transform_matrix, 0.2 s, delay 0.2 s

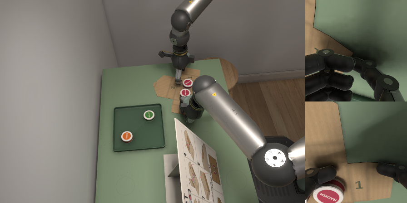R 570 -238 5, -6 1 -100, -28 -96 1, 52, tips 0 -35 131, 23 103 129, 0 34 133, -23 101 131. L 563 -19 17, 19 -23 -95, -5 97 -25, 0, tips 0 0 145, 23 -11 108, 0 -11 108, -23 -11 108. Camera 642 550 955, 5 -57 -82, -100 0 -6
right matrix: 0.958 -0.283 -0.057 0.570 -0.282 -0.959 0.011 -0.238 -0.058 0.006 -0.998 0.005; gripper: 0.052; thumb: 0.000 -0.035 0.131; index: 0.023 0.103 0.129; middle: 0.000 0.034 0.133; ring: -0.023 0.101 0.131
left matrix: -0.980 -0.048 0.191 0.563 -0.092 0.968 -0.234 -0.019 -0.174 -0.247 -0.953 0.017; gripper: 0.000; thumb: 0.000 0.000 0.145; index: 0.023 -0.011 0.108; middle: 0.000 -0.011 0.108; ring: -0.023 -0.011 0.108

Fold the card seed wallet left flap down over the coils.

right matrix: 0.957 -0.282 -0.063 0.569 -0.282 -0.959 0.011 -0.238 -0.064 0.008 -0.998 -0.001; gripper: 0.053; thumb: 0.000 -0.038 0.133; index: 0.023 0.102 0.129; middle: 0.000 0.033 0.135; ring: -0.023 0.103 0.129
left matrix: -0.981 -0.048 0.190 0.562 -0.093 0.968 -0.233 -0.026 -0.173 -0.246 -0.954 0.017; thumb: 0.000 0.001 0.145; index: 0.023 -0.011 0.109; middle: 0.000 -0.012 0.108; ring: -0.023 -0.011 0.109
